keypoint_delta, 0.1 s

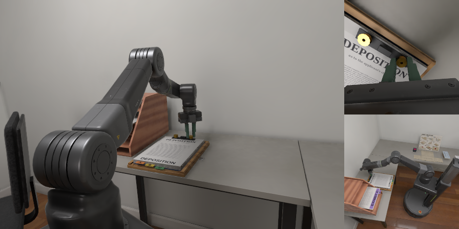R 73 372 1096, 0 100 0, 97 0 25, 22. Base. Camera 1209, -1 23 97, 100 6 0

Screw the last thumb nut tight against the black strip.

R500500500484500512517500488
